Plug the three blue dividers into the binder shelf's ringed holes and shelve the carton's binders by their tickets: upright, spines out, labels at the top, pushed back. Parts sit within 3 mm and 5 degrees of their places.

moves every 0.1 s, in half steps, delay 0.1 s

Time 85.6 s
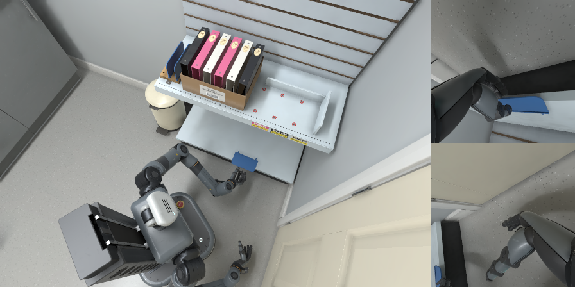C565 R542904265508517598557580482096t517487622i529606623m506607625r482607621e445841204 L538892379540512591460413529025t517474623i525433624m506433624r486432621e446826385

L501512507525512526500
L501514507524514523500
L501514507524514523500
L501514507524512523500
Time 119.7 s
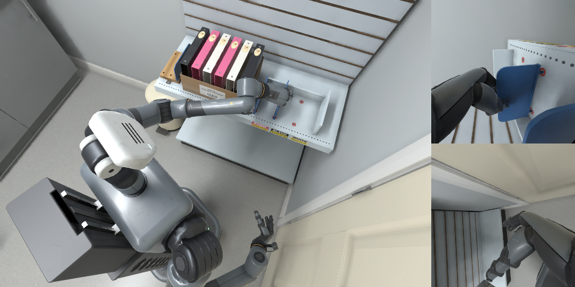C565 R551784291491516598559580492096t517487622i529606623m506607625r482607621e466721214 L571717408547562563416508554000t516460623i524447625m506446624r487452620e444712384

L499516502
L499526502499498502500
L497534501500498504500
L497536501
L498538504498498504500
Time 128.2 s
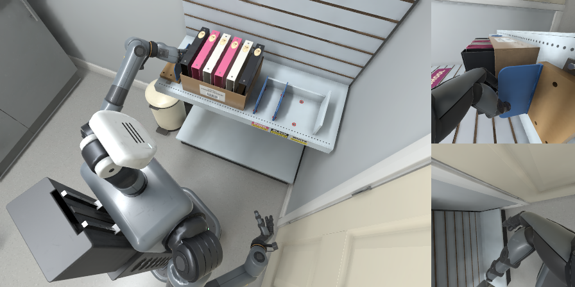C565 R551784291491516598559580492096t517487622i529606623m506607625r482607621e466721214 L459715461543561566413508548009t517466624i525441625m506441625r486440621e383720370

Lt500495500i499507500m500505500r500504500
Lt500495500m500505500r500504500
Lt500494498i499506498m500501499r501506500
Lt502480491i499513494m500504497r501508500
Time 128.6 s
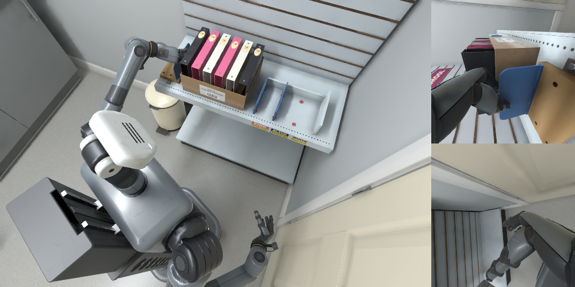C565 R551784291491516598559580492096t517487622i529606623m506607625r482607621e466721214 L459715461543561566413508548001t517463625i524446626m506446625r487445621e383720370

L500502500t505467483i498520490m500508495
Lt505465481i498522488m500509495
L500496500i498524488m500510495
L500480500t506467483
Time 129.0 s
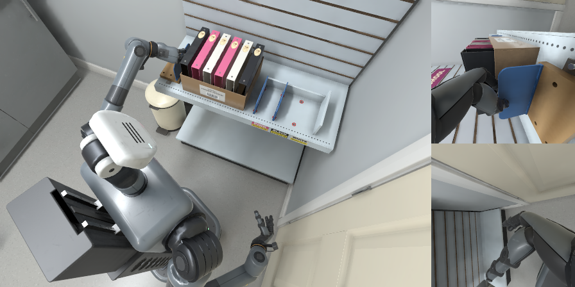C565 R551784291491516598559580492096t517487622i529606623m506607625r482607621e466721214 L459715461543561566413508548000t516460623i524446625m506445624r487452621e383720370

L497460501
L489440504
L480424508
L480408508501502498500
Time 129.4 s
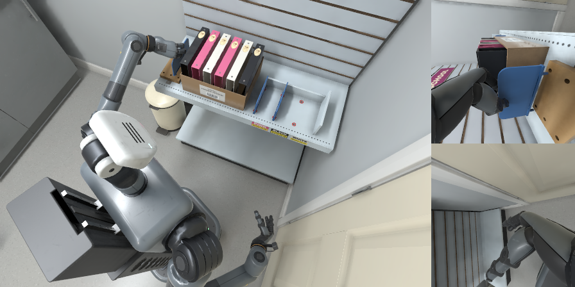C565 R551784291491516598559580492096t517487622i529606623m506607625r482607621e466721214 L457706461543561566413508548000t516460623i524446625m506445624r487452621e382718373

L486398506500504496500
L494394504498504495500
L500392500498502495500
L517394493497502496500
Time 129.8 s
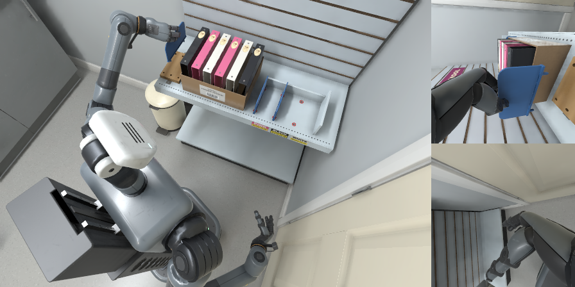C565 R551784291491516598559580492096t517487622i529606623m506607625r482607621e466721214 L455684463546560565414511550000t516460623i524446625m506445624r487452621e382710382

L538404483497502496500
L563428469497502496500
L583456459
L595478454
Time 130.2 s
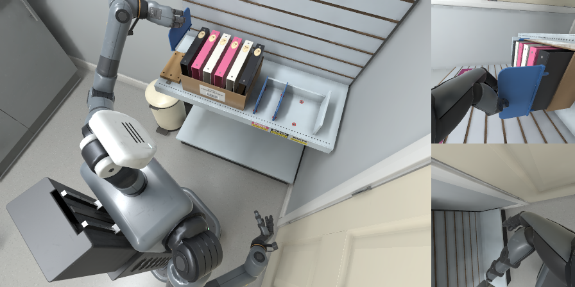C565 R551784291491516598559580492096t517487622i529606623m506607625r482607621e466721214 L464666458548561564415514551000t516460623i524446625m506445624r487452621e385701391

L600492452
L600498452e535500515
L599500451
L599500449
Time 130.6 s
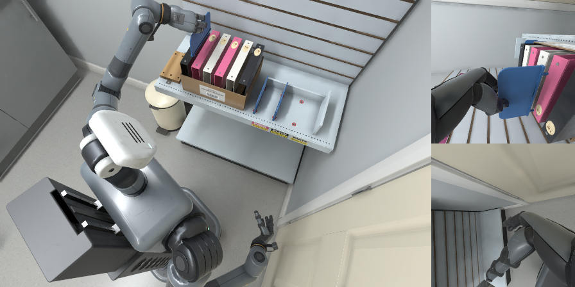C565 R551784291491517598559580492096t517487622i529606623m506607625r482607621e466721214 L486664448548561564415514550000t516460623i524446625m506445624r487452621e391699395

L599500449
L599500451
L600500452
L600500452
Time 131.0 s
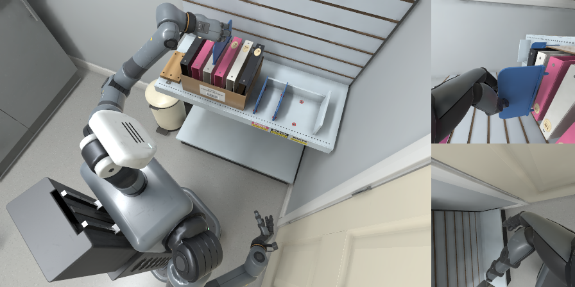C565 R551784291491517598559580492096t517487622i529606623m506607625r482607621e466721214 L507665437548561564415514550000t516460623i524446625m506445624r487452621e400697400

L599500451e576494514
L599502451e581496507
L600502452e583494504
L600506452t507468483m500512494e581492498
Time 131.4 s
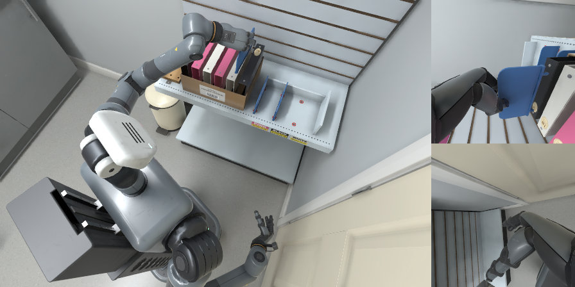C565 R551784291491517598559580492096t517487622i529606623m506607625r482607621e466721214 L528665427548560564415514550000t516460623i524446625m506445624r487452621e416695403

L599512451500502500500e580496493
L596518452
L595526454
L594536456
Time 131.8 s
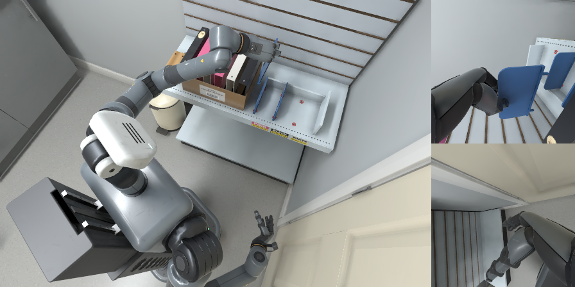C565 R551784291491517598559580492096t517487622i529606623m506607625r482607621e466721214 L549667416548561563415514551000t516460623i524446625m506445624r487452621e433693402

L593544457
L590550458
L588554459
L585556460
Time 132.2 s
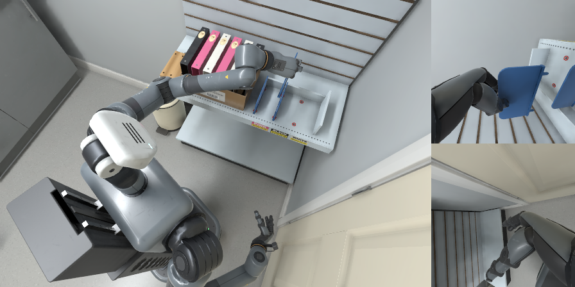C565 R551784291491517598559580492096t517487622i529606623m506607625r482607621e466721214 L569677407548560563415514551000t516460623i524446625m506445624r487452621e448693396

L582558461
L573570465
L561582472
L537594485500500500500
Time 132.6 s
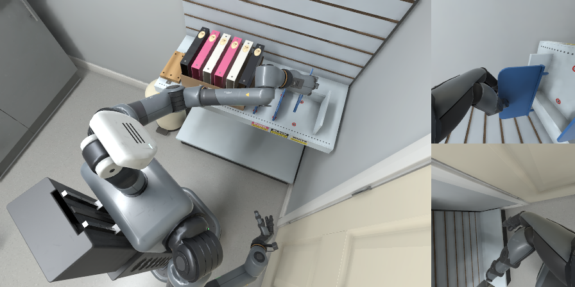C565 R551784291491517598559580492096t517487622i529606623m506607625r482607621e466721214 L586690399548560563415514551000t516460623i524446625m506445624r487452621e460695388

L517598493
L504584500
L500560500
L497534501
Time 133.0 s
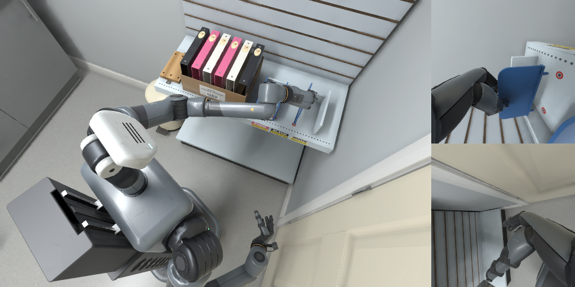C565 R551784291491517598559580492096t517487622i529606623m506607625r482607621e466721214 L590708397548560563415514551000t516460623i524446625m506445624r487452621e461701382

L497518501
Lt508468483
L500502500
hold
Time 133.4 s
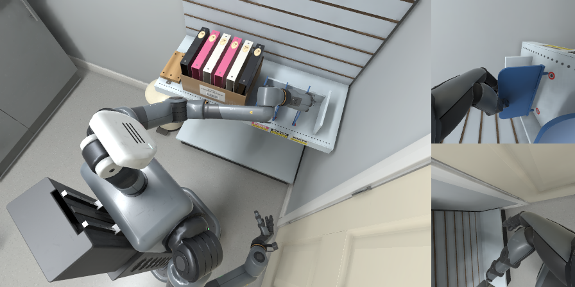C565 R551784291491517598559580492096t517487622i529606623m506607625r482607621e466721214 L590712397548560563415514551000t517460623i524446625m506445624r487452621e460703381

hold
hold
L506504505502496501500
L512510513502494501500e513490496
L511516510502494501500e509488500
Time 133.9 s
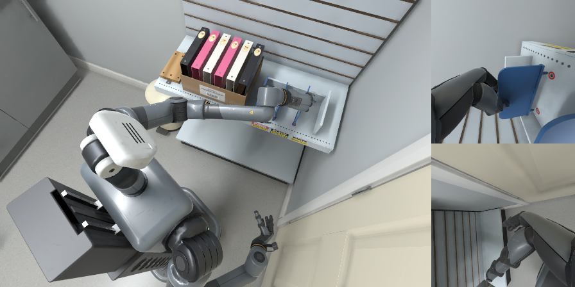C565 R551784291491516598559580492096t517487622i529606623m506607625r482607621e466721214 L590712398548560564415514550000t517460623i524446625m506445624r487452621e461703380

L506516505e504492502
L502514501
L499512502
L500514500
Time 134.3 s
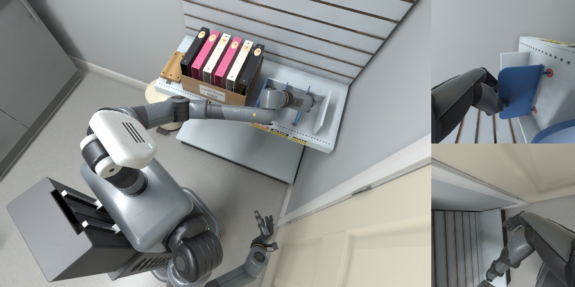C565 R551784291491517598559580492096t517487622i529606623m506607625r482607621e466721214 L592715399546560566413513548000t517460623i524446625m506445624r487452621e462701380

L500512500
L497510501
hold
hold
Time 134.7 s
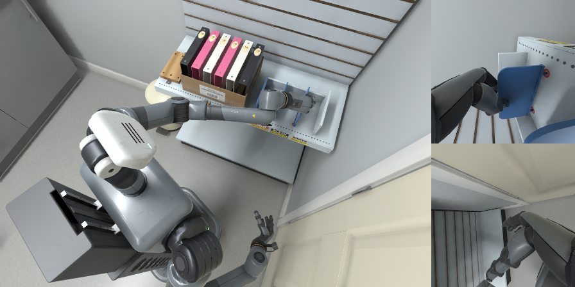C565 R551784291491516598559580492096t517487622i529606623m506607625r482607621e466721214 L592717399546559566413513548000t517460623i524446625m506445624r487452621e462702379

hold
L500516500
L499526502
L499534502
L498538504
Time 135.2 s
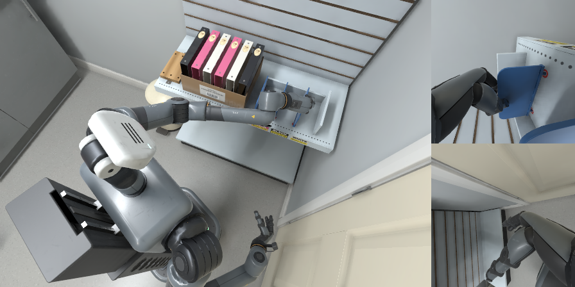C565 R551784291491516598559580492096t517487622i529606623m506607625r482607621e466721214 L592718399546559566414514549000t516460623i524446625m506445624r487452621e462703379

L498536504
L498532504
L498530504498498504500t506467482m500511494
hold
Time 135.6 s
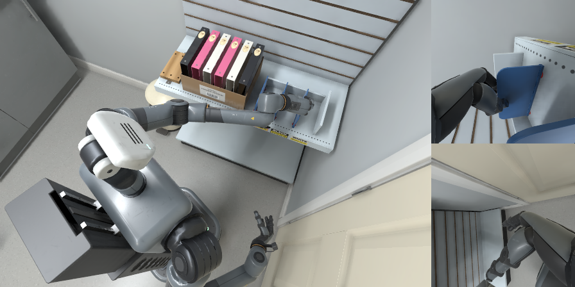C565 R551784291491516598559580492096t517487622i529606623m506607625r482607621e466721214 L592720399547558566414514549000t516460623i524446625m506445624r487452621e461704378

L498520504498498504500
L501512503501498503500
L501506503
L501500503
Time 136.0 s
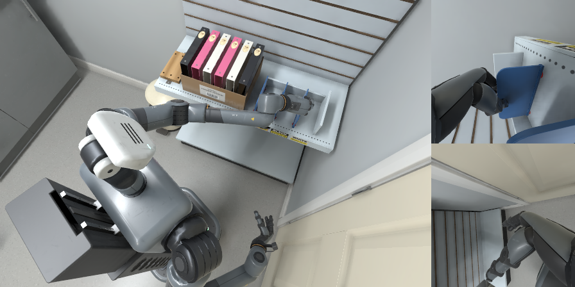C565 R551784291491516598559580492096t517487622i529606623m506607625r482607621e466721214 L592720399546558567413514548000t515459622i524446625m506445624r487452621e461704378

hold
L499498502
hold
hold
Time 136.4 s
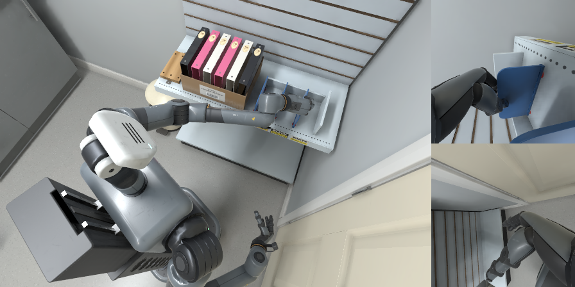C565 R551784291491516598559580492096t517487622i529606623m506607625r482607621e466721214 L592720399546558567413513548000t516459623i524446625m506445624r487452621e462704378

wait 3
L499500502
hold
hold
L501502503t502483493i499512495m500506497
L501504503t500501500i500501500m500501500
L501506503i500499500m500499500r500499500
Lt500501500i500498500m500498500r500498500
L499504502t500501500i500498500m500498500r500497500
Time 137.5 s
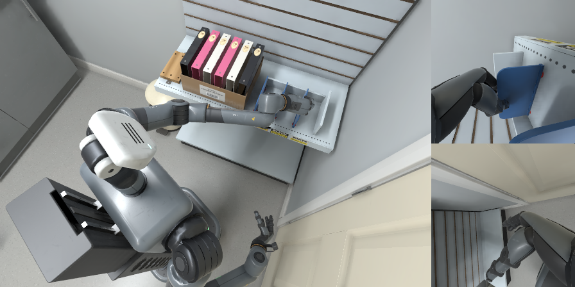C565 R551784291491516598559580492096t517487622i529606623m506607625r482607621e466721214 L592720399546558567413513548001t516462623i524445626m506443625r487452621e462704378

L500498500t500502500i500498500m500497500r500496500
L500482500t501509500i501490499m500491500r499487500
L499460502t501514500i502484499m500486499r498483500
L488440510494500504500t501518501i502483499m500484500r498482500
